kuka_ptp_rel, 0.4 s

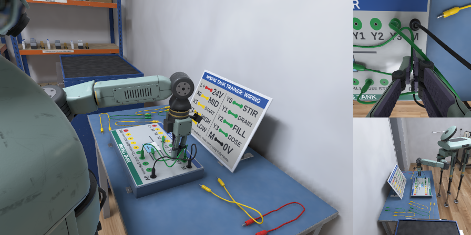R joints -75 103 77 110 73 97 -18, 655 138 117, 0 -1 -100, -33 -94 0, 3. Torso joints 581. Base. Camera 168 -282 560, 68 60 -43, 68 -73 6

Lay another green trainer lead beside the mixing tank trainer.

PTP_REL {A1 0.21, A2 -0.43, A3 0.70, A4 1.14, A5 0.64, A6 -0.75, A7 -1.05}
GRIP(25.3)
